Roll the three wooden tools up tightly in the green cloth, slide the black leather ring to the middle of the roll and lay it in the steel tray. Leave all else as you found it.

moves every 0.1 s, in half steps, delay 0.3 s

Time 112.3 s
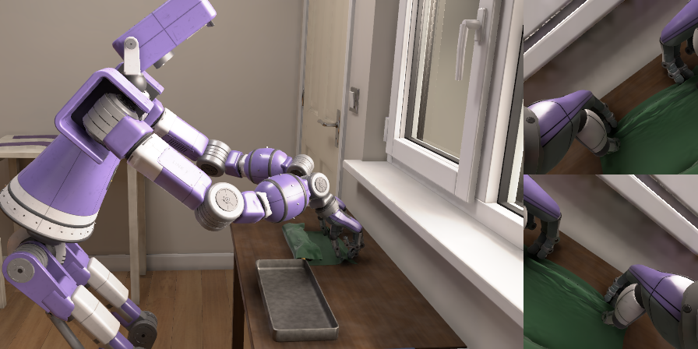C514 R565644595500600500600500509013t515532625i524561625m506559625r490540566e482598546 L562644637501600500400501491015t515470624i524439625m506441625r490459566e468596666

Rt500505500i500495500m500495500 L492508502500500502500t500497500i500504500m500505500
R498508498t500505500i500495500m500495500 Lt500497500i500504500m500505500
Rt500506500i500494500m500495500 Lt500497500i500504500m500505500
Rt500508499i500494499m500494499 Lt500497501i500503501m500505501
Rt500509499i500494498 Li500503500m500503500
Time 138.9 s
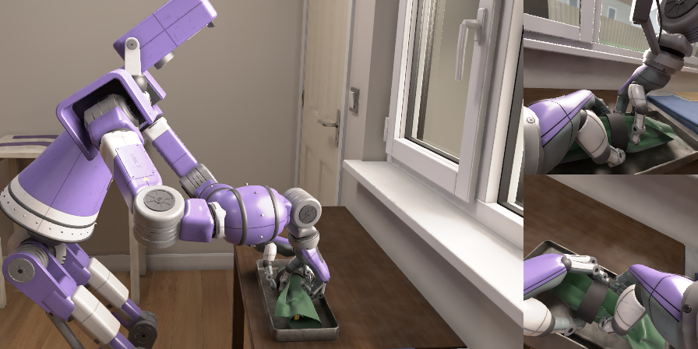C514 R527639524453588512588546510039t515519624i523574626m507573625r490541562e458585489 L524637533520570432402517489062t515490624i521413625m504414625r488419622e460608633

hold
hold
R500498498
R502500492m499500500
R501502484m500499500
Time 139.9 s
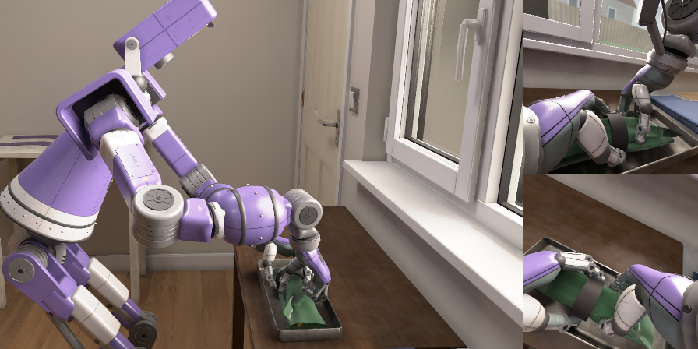C514 R527639521453588512588546510046t515516624i523577626m506578625r490540566e457584488 L524637533520570431402517489061t515490624i521413625m504414625r487420622e460608633

Rt500502500i500497500m500497500
Rt500508500i500491500m500492500
Rt500505500i500494500m500494500
Rt500505499i500498499m500498499r500500499
Rt500508499i500497499m500496499r500500497
hold
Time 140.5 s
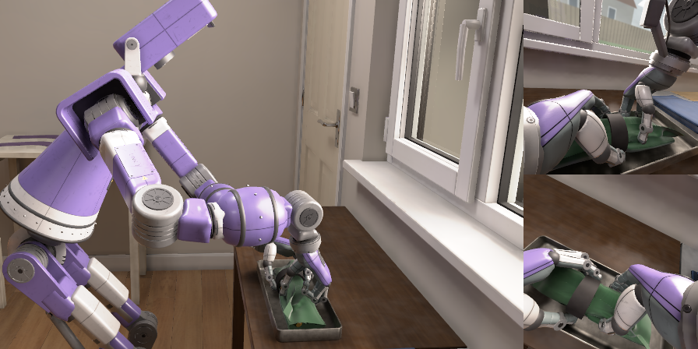C514 R527640520453588512588546510036t515520624i523571626m506572626r490540566e457584488 L524637533520570431402517489061t515490624i521413625m504414625r487420622e460608633

Rr500500497
Rr500500497
Rt501508499i500496500
Rr500500497
Rm500496499r500500497
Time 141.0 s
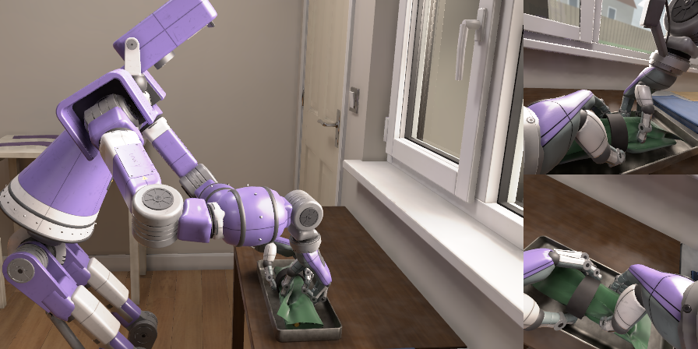C514 R527640520453588512588546510034t515522624i524571625m506571625r490541563e458584488 L524637533520570432402517489061t515490624i521414625m504414625r487420622e460608633

Rt501508499i499496499
Rt501506499i499496499m500497499r500501498
Rt501505499m500497499
L500500500
Rm500498500r500501499
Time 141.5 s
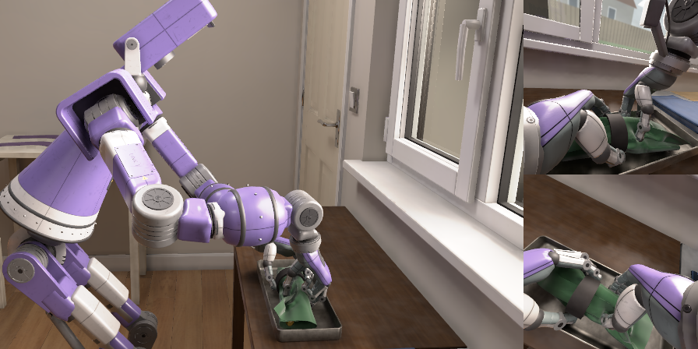C514 R527639520453588512588546510026t515527624i523568625m506568625r490541559e458584488 L524637533520570431402517489061t515490624i521414625m504414625r487420622e460608633

Ri500497500
Rm500498500 L500500500
Rt500504500
Ri500497499
Rt500505499i500496499m500498499
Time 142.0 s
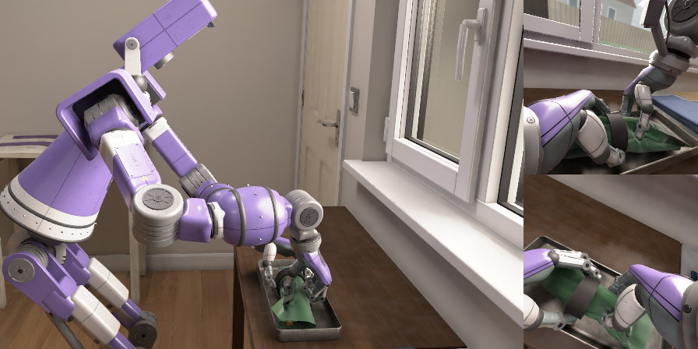C514 R527639520453588512588546510024t515528623i523567625m506567625r490542557e458584488 L524637533520570431402517489061t515490624i521414625m504414625r487420622e460608633

Rm500497499 L500500496
L502500490e506492492
L501502484e510486488
Rm500498500 L501502482e512486486
L501504484e510490486
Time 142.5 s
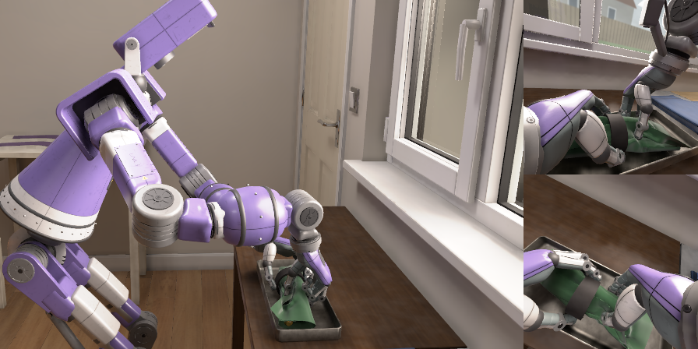C514 R527639520453588512588546510021t515529623i523566625m506566624r490542557e458584489 L524637533520570432402517489061t514490624i521414625m504414625r487420622e461608632

L502504490e504494490
Le500498494
hold
hold
hold
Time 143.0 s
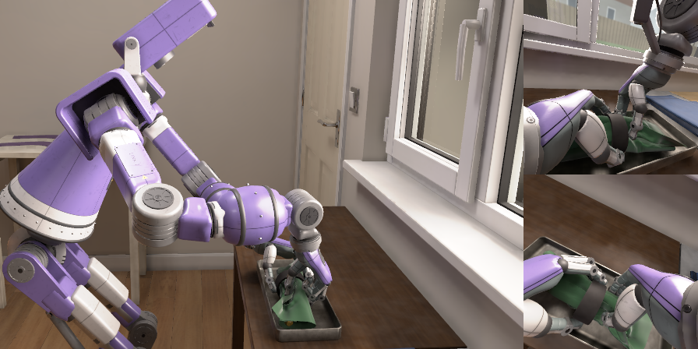C514 R527639520453588512588546510021t515530623i523566625m506565625r490542557e458584489 L524637530520570432402517489061t514491624i521414625m504414625r487420622e462605630

hold
R498502500500500496500
R498500498502500494500t501500500i500501500m500502500r500500502
R496498496502500494500t500491501i500508500m500509500r500499505
R496496496502500494500t500485501i500513500m500514500r500499505
R498494494500500492500t500484501i500513500m500513500r500499506
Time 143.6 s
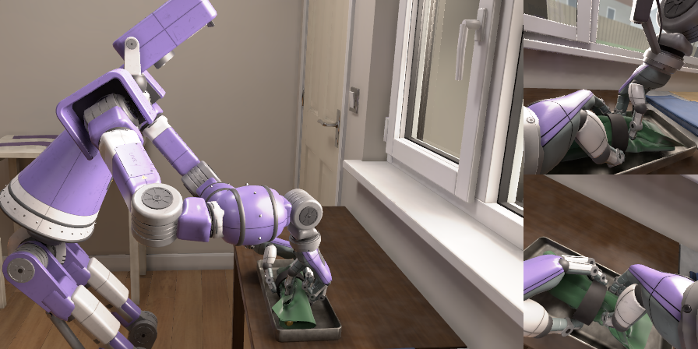C514 R527639520455589512589544511021t515530623i523566625m506565625r490542557e457584488 L524637530520570431402517489061t514491624i521414625m504414625r487420622e462605630

R500492492500500492500i500508500r500499505 L500502498
R502482488t500496500
R504470486
R503458482
R501448476502500498500
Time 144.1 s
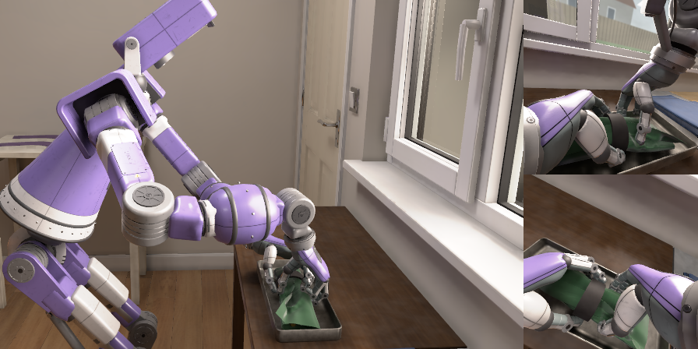C514 R527637519460591513592539511052t515513624i524580625m506580625r490540566e453582485 L524637530520570431402517489061t515490624i521413625m504414625r487420622e462605630

R489440470502500492500
R473436467502500486500
R461432465503502480500
R457436467503502480500
R463450477501500484500
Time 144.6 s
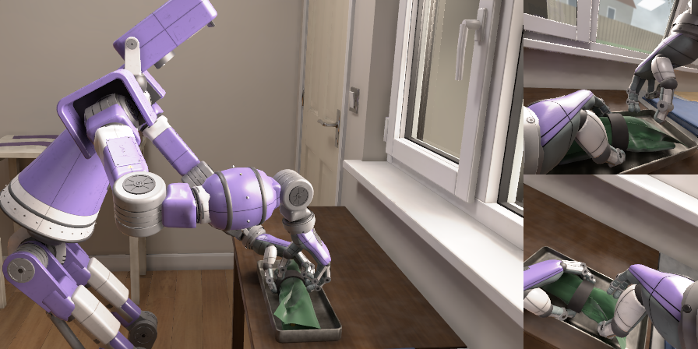C514 R525623512465593513594533511052t515513624i524581625m506581625r490540566e448573479 L525637530520570431402517489061t515490624i521413625m504414625r487420622e462605630

R475464485502500490500
R488484492
hold
R500500498
hold
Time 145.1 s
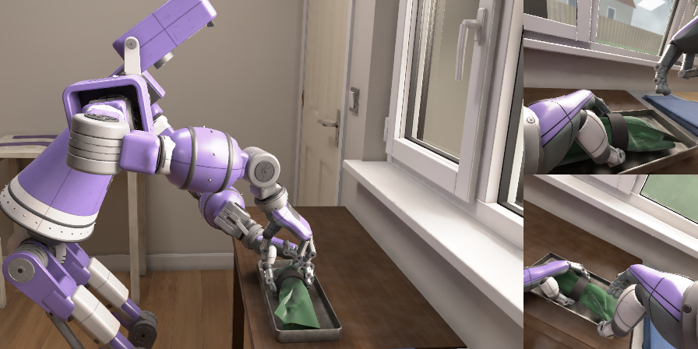C514 R518612507477596514597521511052t515513624i524581625m506581625r490540566e436547471 L524637530520570431402517489061t515490624i521413625m504414625r487420622e462605630

R500500500
hold
Lt501487499i500508500m500504499r500497500e506496502
Lt500499501i500500501m500497500r500491500
Lt500508500i500494500m500493500r501487500
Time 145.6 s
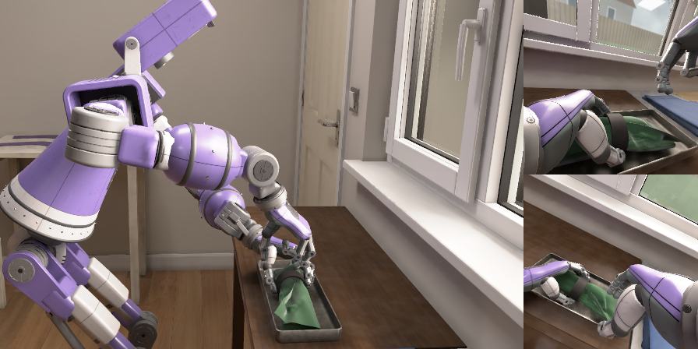C514 R517611507477596515597521511052t515513624i524581625m506581625r490540566e436544472 L524637530520570431402517489061t515490624i521413625m504414625r487420622e462605630

Lt499510500i500494500m500493500
Lt500509499i499494500
Lt500504500i500498500
hold
Li500501500e504494502
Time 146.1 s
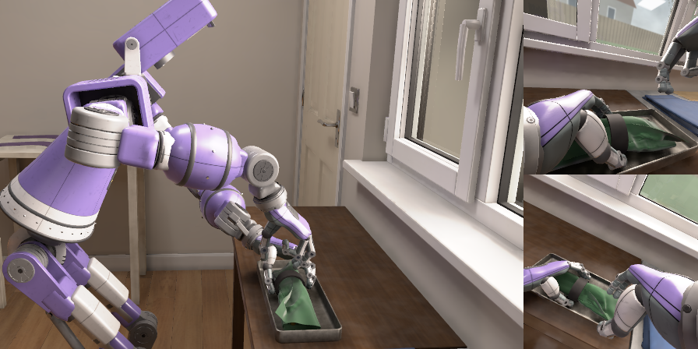C514 R517612507477596515597521511052t515513624i524581625m506581625r490540566e436544472 L524637530520570432402517489077t515499625i521407625m504407625r488407622e463605630

hold
L502498500e510490504
Le514488504
L502496502e514486506
L500484504e518482509
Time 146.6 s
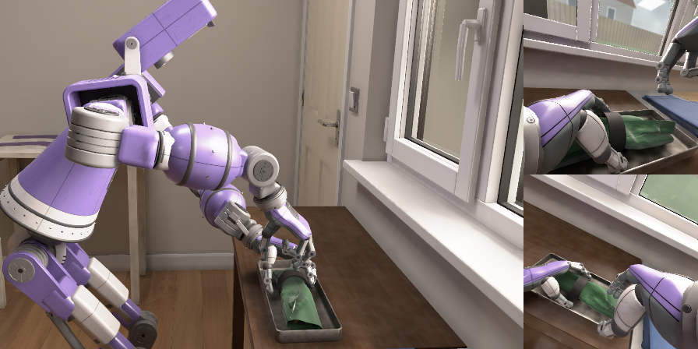C514 R517612507477596515597521511052t515513624i524581625m506581625r490540566e436544472 L524637530520570431402517489078t515500625i521407625m504406625r488406622e464604630

L498470506e520482513
L496456508e519482517
L494448512500500502500e519482521
L487442524504500506500e525472531
L479442539508500510500e538456543
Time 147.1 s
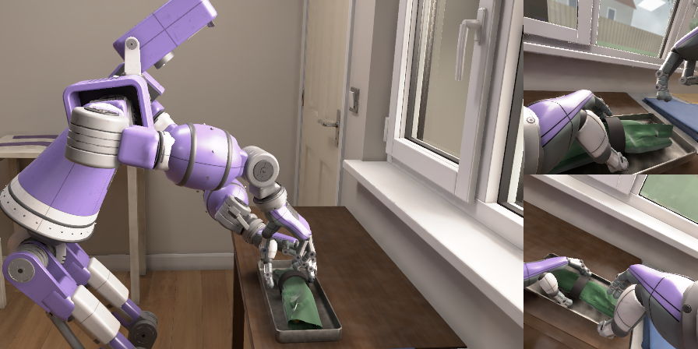C514 R517612507477596515597521511052t515513624i524581625m506581625r490540566e436544472 L524631531520570431402517488078t515500625i521407626m504406625r488406622e469599633

L472444551510500514500e536452551
L466448559513500516500e528460551
L462448559513500518500e520464547
L464452557513500518500e517468541
L473464543510500514500e513474528
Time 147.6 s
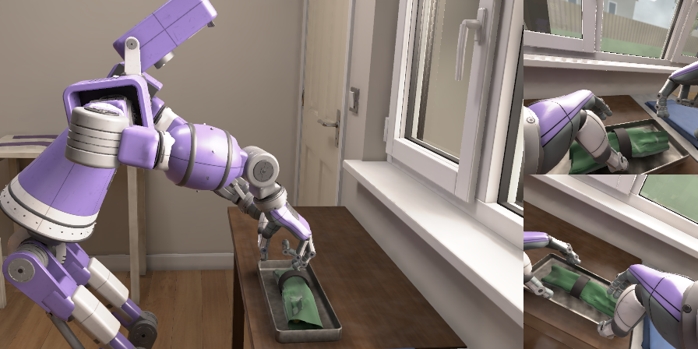C514 R517612507477596515597521511052t515513624i524581625m506581625r490540566e436544472 L519618540515575436401510489078t515500625i521407626m504406625r488406622e475592641

L483476531508500510500
L490486514
hold
hold
L502500500
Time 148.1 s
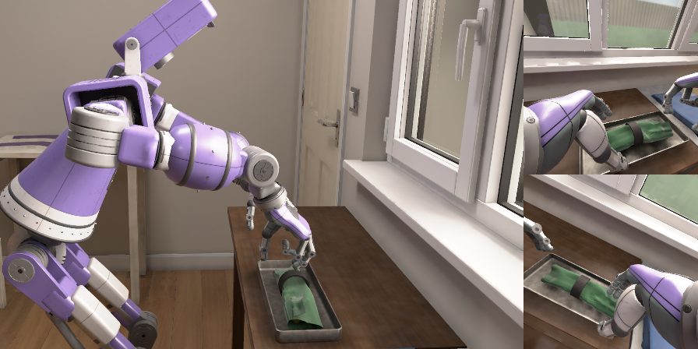C514 R517612507477596515597521511052t515513624i524581625m506581625r490540566e436544472 L512609552507582443401500489078t515500625i521407626m504406625r488406622e479585651

hold
hold
hold
hold
hold
hold
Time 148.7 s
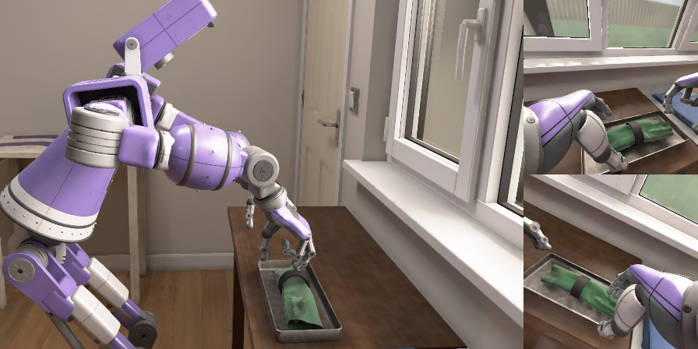C514 R517612507477596515597521511052t515513624i524581625m506581625r490540566e436544472 L512609552507582443401500489078t515500625i521407626m504406625r488406622e479584651

hold
hold
hold
hold
hold
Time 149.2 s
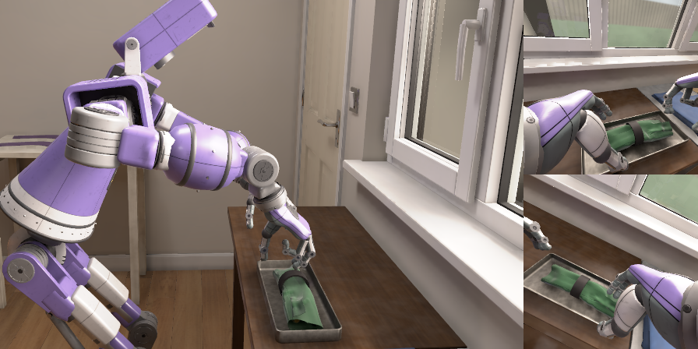C514 R517612507477596515597521511052t515513624i524581625m506581625r490540566e436544472 L512609552507582443401500489078t515500625i521407626m504406625r488406622e479584651

done
